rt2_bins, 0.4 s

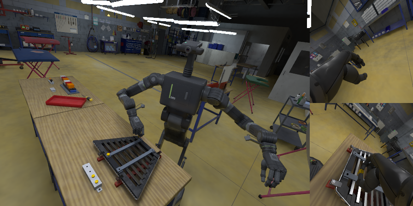R 316 -149 955, 4 10 -99, 41 90 11, 4, tips 18 33 106, 18 60 108, 6 45 62, -10 42 56, -22 42 51. L 331 565 1043, 36 9 -93, -90 -24 -37, 23, tips 16 -28 125, 24 -65 126, 6 -65 125, -10 -40 66, -22 -39 60. Base. Camera 1014 218 1587, -84 -35 -43, -44 88 15

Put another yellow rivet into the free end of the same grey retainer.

0 113 133 111 118 133 140 255 128 128 128 128 128 128 128 128 128 128 128 128 128 128 128 128 128 128 128 128 128 195 128 128 128 128 128 128 128 128 128 128 128 128 128 128 128 128 128 128
